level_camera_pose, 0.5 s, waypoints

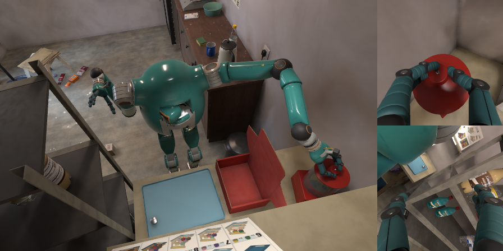R -508 831 743, 29 23 -93, -39 -86 -33, 126, tips 0 -75 146, 12 74 147, -12 74 147. L 558 845 361, 67 59 -45, -66 20 -73, 23, tips 0 22 145, 12 -9 142, -12 -28 147. Base. Camera 1132, -5 81 59, 100 6 0
R373708436529523407461414467126t500500500i500500500m500500500 L640711340567559455434520427023t500500500i500500500m500500500 B500500500

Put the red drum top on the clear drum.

L633704344567559455434520427045t500512500i500481503m500489499
